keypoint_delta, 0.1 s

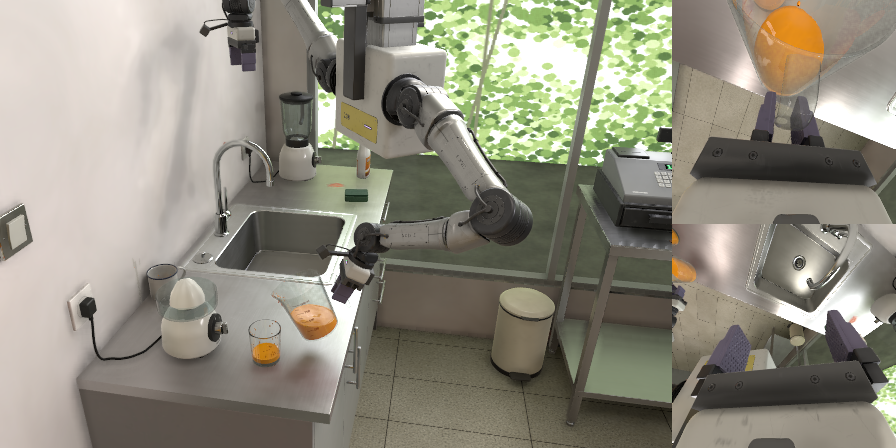R -266 304 1695, 0 100 0, -45 0 89, 94. L 19 781 1224, -45 89 -4, -6 1 100, 22. Base. Camera 1849, 1 43 90, 100 -1 0

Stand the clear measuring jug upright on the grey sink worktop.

R500500500 L519530523469479477467480519 B500500500
